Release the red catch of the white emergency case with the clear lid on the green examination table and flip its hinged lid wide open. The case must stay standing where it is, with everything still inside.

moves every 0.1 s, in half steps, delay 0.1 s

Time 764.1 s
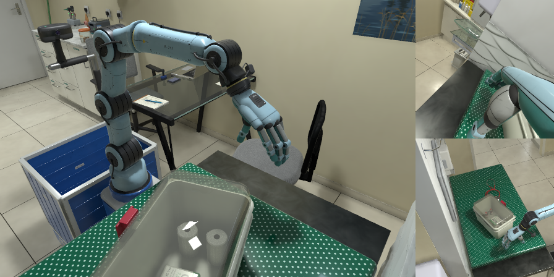C533 R531615409500600500575500433114t518487647i525624648m505625649r485625645l467623622e418564492

hold
Rt508504502i500504499m500501500
Rt544531501i502518492m500511498r500505499l500501500
Rt569567484i504534480m500527495r498514495l497505497
Rt560597460i506540471m500541486r496535482l492511492
Rt513603444i505529476m501543476r495535480l488519484
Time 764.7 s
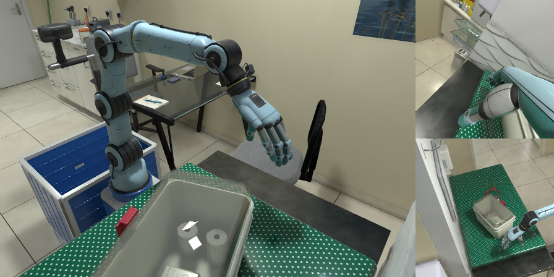C533 R531615409500600500574500433098t576531642i528648637m505644646r484635642l465625621e418564492

Rt479575455i503515485m501524484r496529479l489519482
Rt477536478m500515486r498511491l493511489
Rt488510495i500498501m500505494l497505494
Rt499500501i498478514m500490507r500494504
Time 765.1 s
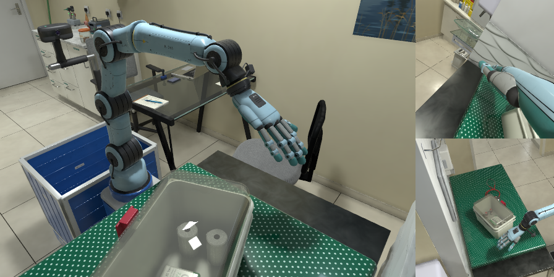C533 R531615409500600500575500433036t571620590i532669618m505679625r479669620l454641608e418564492

Rt503497503i497449516m500458519r502472515l501492505
Rt503496503i497440504m500433513r504445513l505468510
Rt503496503i498452492m501438498r504440503l508449504
Rt502497502m501464492r502457493l506455495
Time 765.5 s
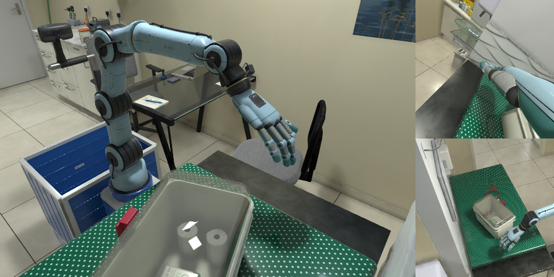C533 R531615409500600500575500433000t573617594i528610631m505625641r483626636l457619618e418564492

Rt504498499
Rt503498500m500495498r500493496
Rr500496497l501496497
R487500505503504497500
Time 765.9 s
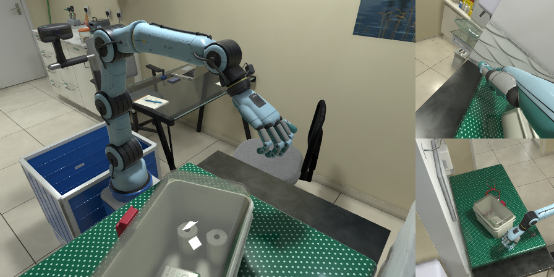C533 R531615409500600500575500433000t576614594i527596625m506601633r484595628l462584611e418564492

R465502514510510492500l500498498
R433502526517520483500
R402502536525530477500
R384500543530536473500
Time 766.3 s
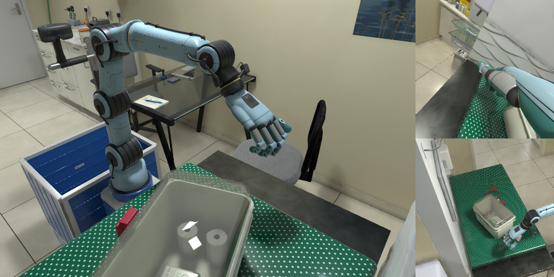C533 R524616412506600506569500428000t577614595i527596625m506600632r484593626l462581608e409562498

R375502542534538472500
R374502540537538473500
R372500535537538475500
R372500530538538477500
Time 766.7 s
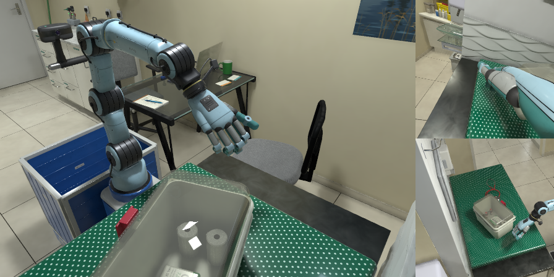C533 R503616420527593523551506414000t577614595i527596625m506600632r484593626l462581608e394563514

R372500524540538476500
R372500518541538478500
R371498510541538480500
R373500498542536481500
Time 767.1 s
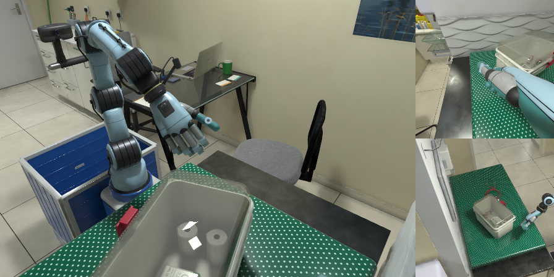C533 R482615425548580535532521408000t577614595i527596625m506600632r484593626l462581608e390566530

R375500487544536481500
R378502468545536483500
R380504452545536484500
R391508431546534486500
